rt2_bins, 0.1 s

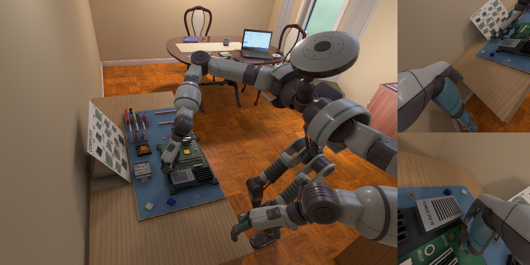R 723 -91 51, -1 -1 -100, 81 58 -1, 9, tips 24 37 133, 26 79 135, 9 54 92. L 557 415 237, 0 1 -100, -94 34 1, 119, tips 22 14 152, 30 -130 154, 6 -130 154. Base. Camera 918 674 949, -31 -72 -63, -94 33 9

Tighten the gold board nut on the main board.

0 128 128 128 128 128 129 236 128 128 128 128 128 128 128 128 128 128 128 128 128 128 128 0 128 128 128 128 128 128 128 128 128 128 128 128
